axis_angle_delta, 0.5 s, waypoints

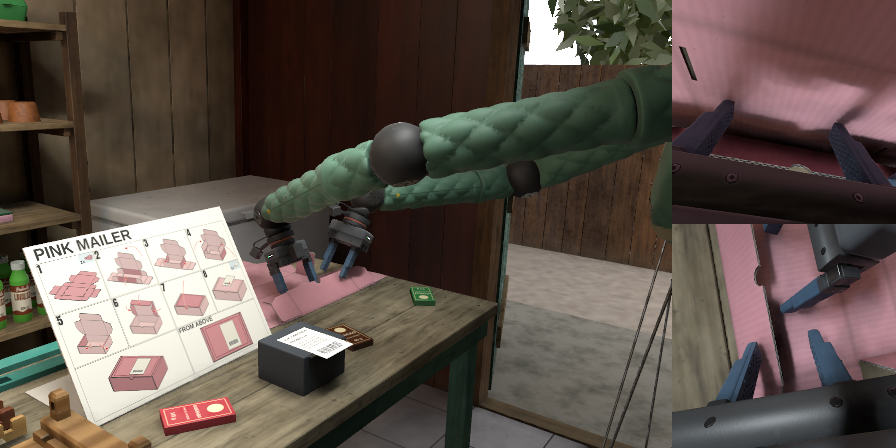R 857 220 53, 15 50 -86, 99 -7 13, 50. L 884 324 18, -47 3 -88, -6 -100 0, 100. Base. Camera 24 1490 538, 53 -81 -23, -83 -55 2

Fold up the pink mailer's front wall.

right position: -4.1 -3.0 0.0; rotation: 0.86 -0.42 0.31 1.6; gripper: 4.9
left position: -0.6 0.0 -1.9; rotation: -0.59 -0.05 -0.80 0.4; gripper: 10.0
base: 0.0 0.0 0.0
